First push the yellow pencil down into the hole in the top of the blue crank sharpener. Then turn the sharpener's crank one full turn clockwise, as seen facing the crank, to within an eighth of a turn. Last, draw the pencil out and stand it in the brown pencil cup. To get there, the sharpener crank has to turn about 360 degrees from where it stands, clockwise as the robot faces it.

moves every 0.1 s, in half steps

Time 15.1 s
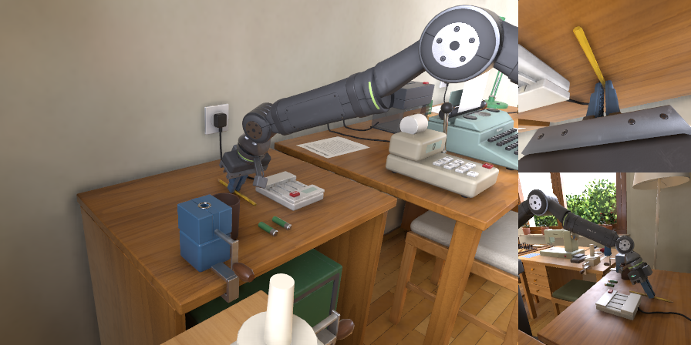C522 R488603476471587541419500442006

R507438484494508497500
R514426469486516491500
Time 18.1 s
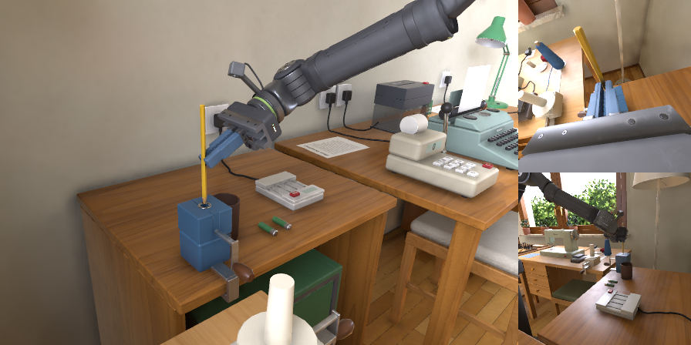C522 R479558402433550446437500578006

R500528500
R500532500
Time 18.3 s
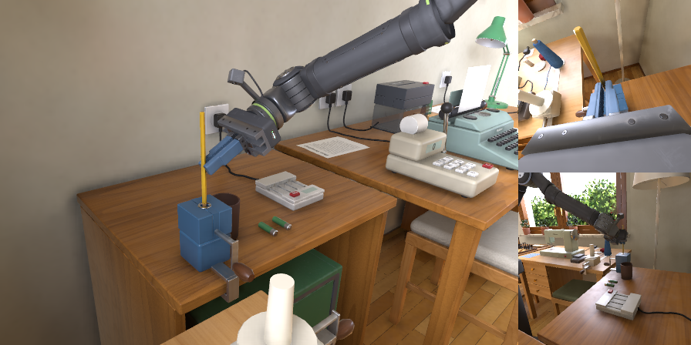C522 R479561402433550446437500578006

R501534501
R500538500
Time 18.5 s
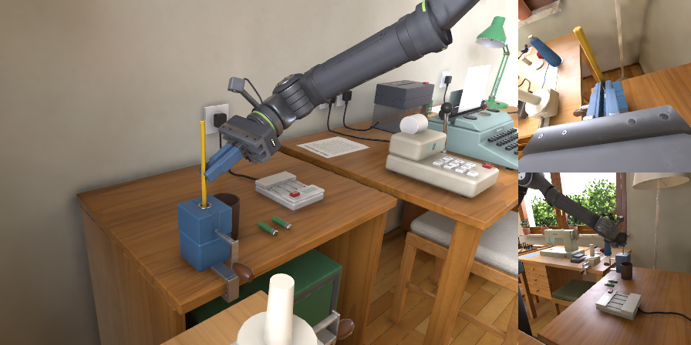C522 R479565402433550446437500578006

R500534500
R500528500
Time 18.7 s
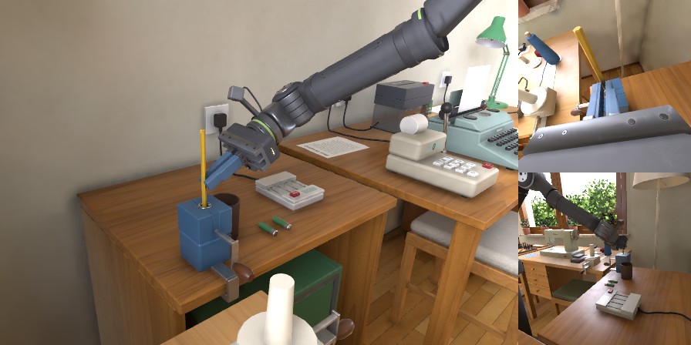C522 R479569402433550446437500578006

R500522500
R500516500
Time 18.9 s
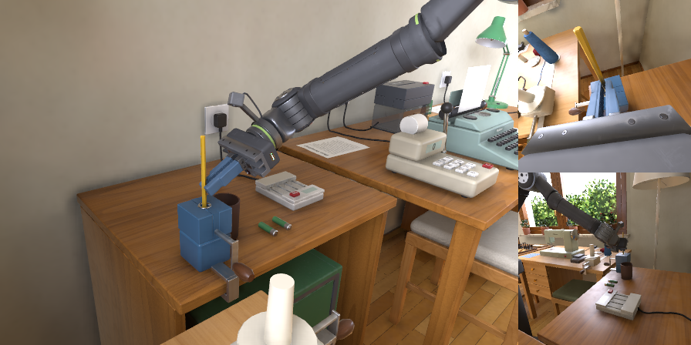C522 R479571402433550446437500578006

R500508500
hold
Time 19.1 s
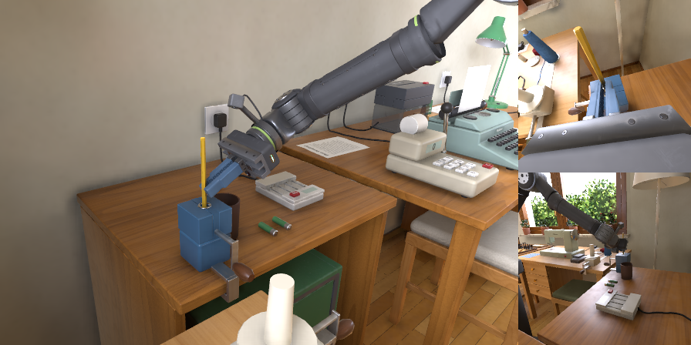C522 R479571402433550445437500578006

hold
R500502500500500500527
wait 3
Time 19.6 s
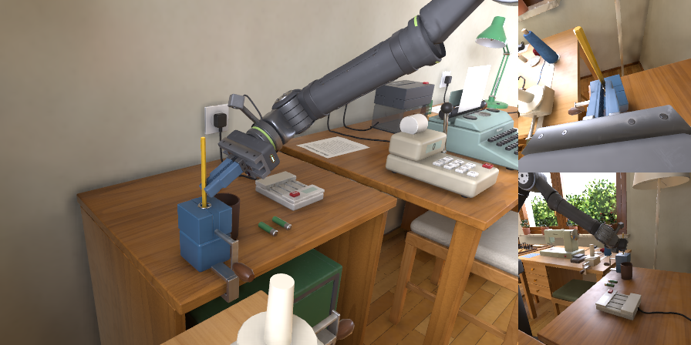C522 R479571402432550445437500578008

hold
R500500500
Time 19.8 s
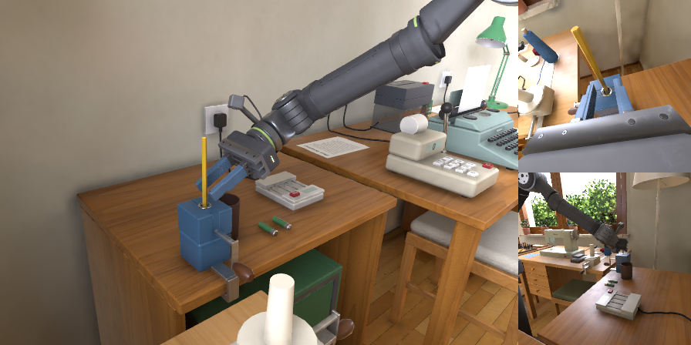C522 R479572402433550445437500578033

R506494506501500499500
R517486514504500496500
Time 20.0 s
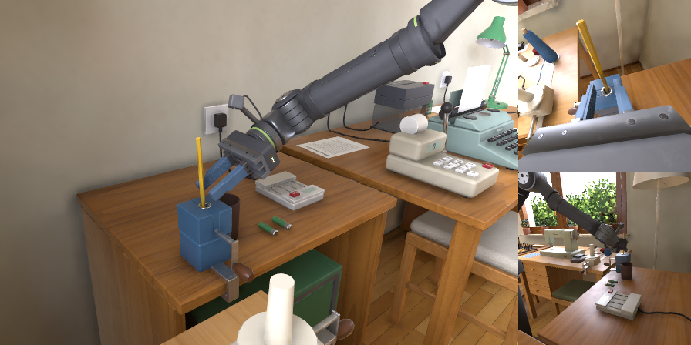C522 R480571402433550446437500578033

R538480516511502486506
R564480513521506473500
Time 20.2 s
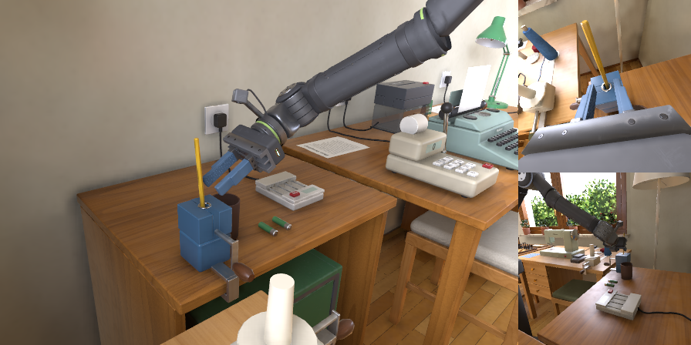C522 R483569404435555448438500578033

R576490501530510462511
R579504486534514452500
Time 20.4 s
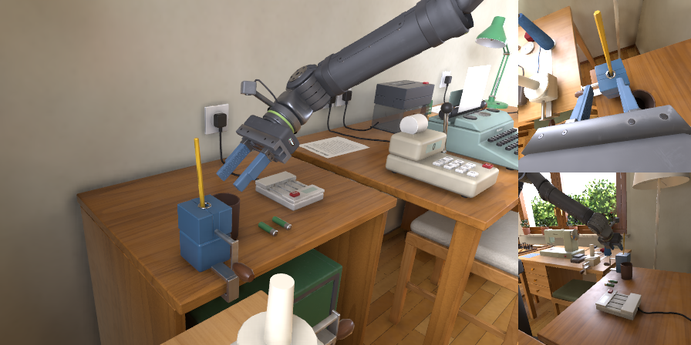C522 R491568405441568456441500580044

R572512474536522448504
R561516471532532449500
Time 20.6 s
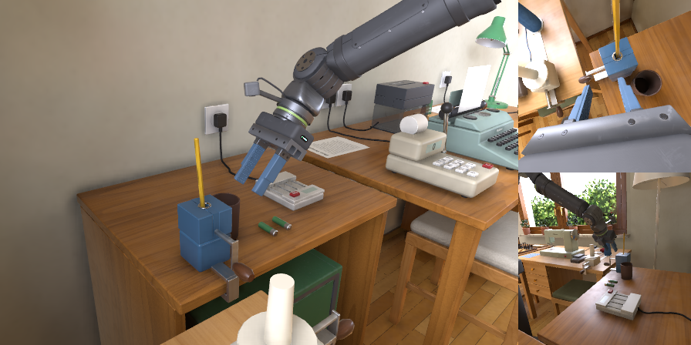C522 R499569402452583470447501585048

R540518469523542458500
R520518469517552463500
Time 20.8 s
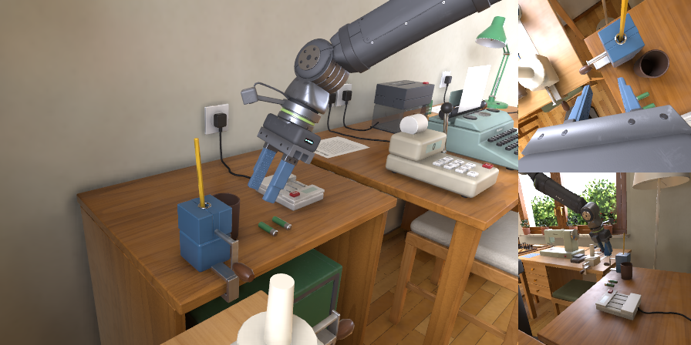C522 R504571399463591483460501592048

R502520470510558470500
R492520469506562477500
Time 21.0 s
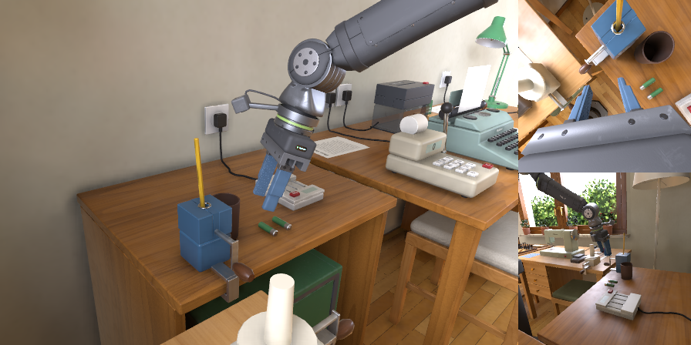C522 R504573396471595494480500598048

R485520470502564482500
R483520469499566482500
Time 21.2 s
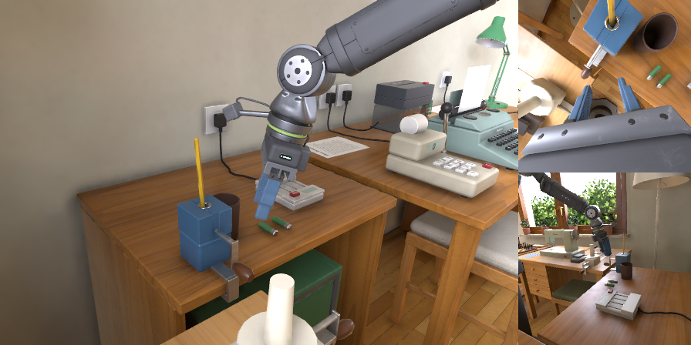C522 R503575392476597500503500600048

R483520469497566483500
R486518466496564482500
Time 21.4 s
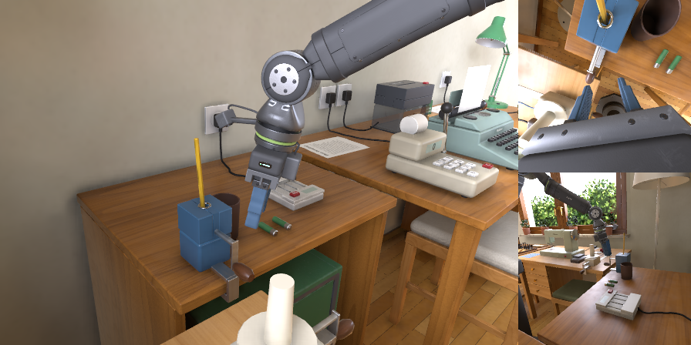C522 R501577389483599504527500596048

R486518466493564484500
R485522465492564486500
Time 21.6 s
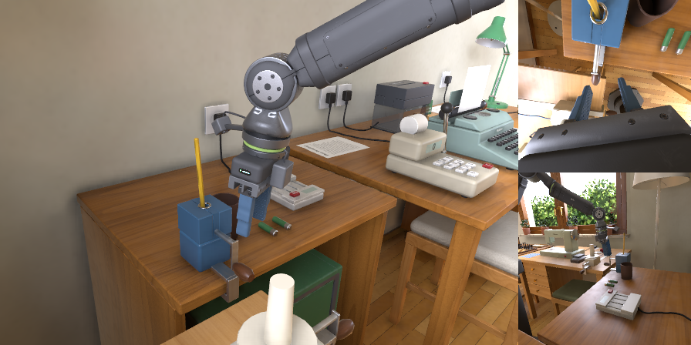C522 R499579386491599505549500587048

R488534470490556487500
R490558476492542489500
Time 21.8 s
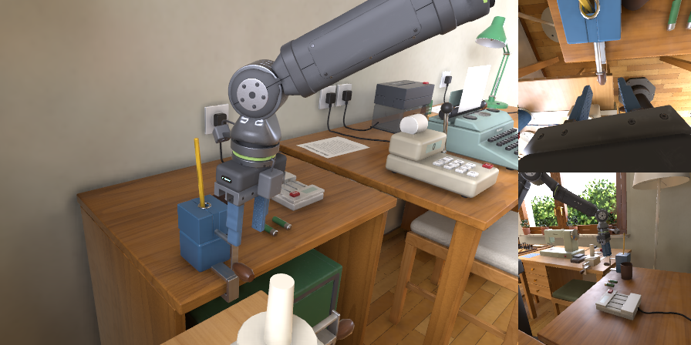C522 R498582382496600503566500575048

R494572489494526494500
R497576494497512497500
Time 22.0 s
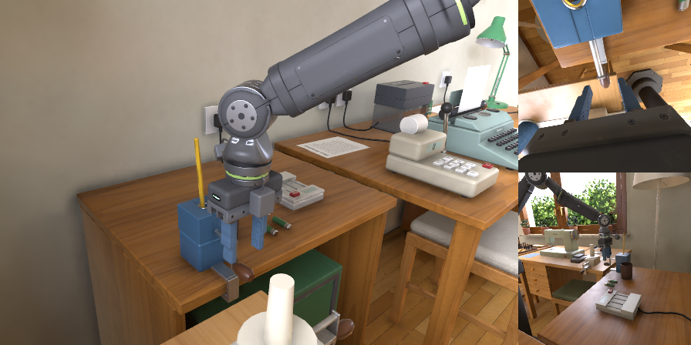C522 R497590381499600501574500568048

R501566499499504499500
R501556499499502499500
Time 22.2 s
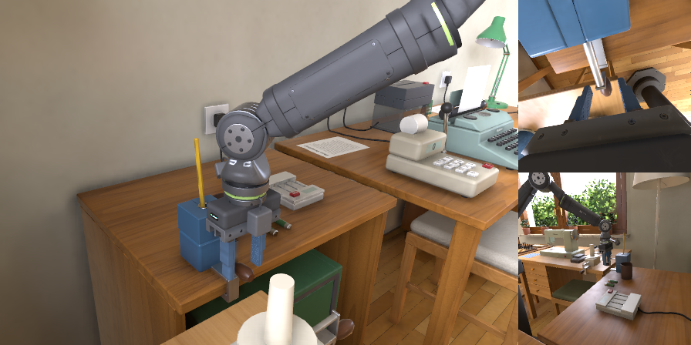C522 R497597381500600501575499566048

R500534500499502501474
R500516500
